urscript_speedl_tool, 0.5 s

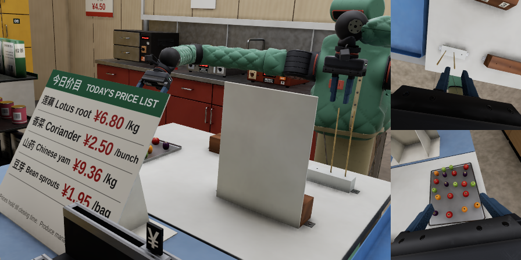R -178 298 1428, -39 71 -59, -83 0 56, 110. L 441 200 1100, 0 100 0, -78 0 62, 28. Base. Camera 476, 1 28 96, 100 -5 0

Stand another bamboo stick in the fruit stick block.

speedl(in_tool([0.000, 0.001, 0.000, 0.00, 0.00, 0.00]), a=5) # right
rq_move(0) # right
speedl(in_tool([0.002, -0.006, 0.000, 0.00, 0.00, 0.00]), a=5) # left
rq_move(191) # left
set_base([0.000, 0.000, 0.000])
